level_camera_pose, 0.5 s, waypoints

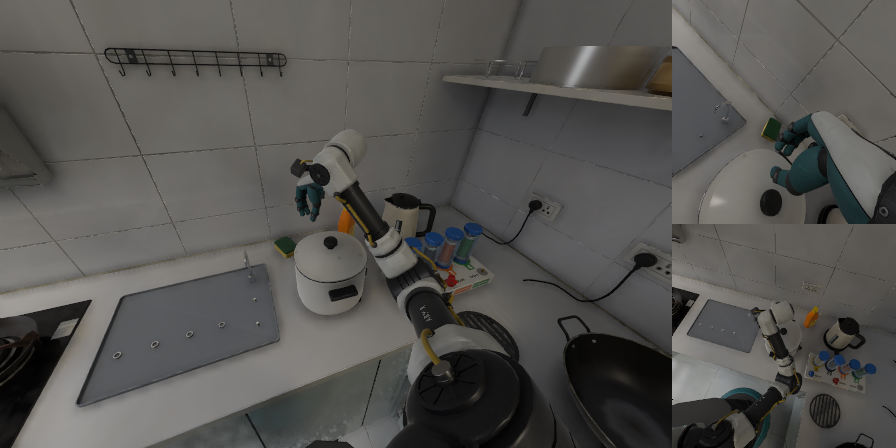R -65 351 539, -6 100 -5, -62 0 78, 22, tips 15 28 124, 24 65 125, 6 66 125, -10 40 66, -21 39 59. Base. Head -45 34. Camera 1466, 1 58 81, 100 -3 0
R484588385494600495438500578022t500500500i500500500m500500500r500500500l500500500 B500500500 E500500

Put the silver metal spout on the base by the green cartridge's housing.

R485588385493600494438500578022 B495529554
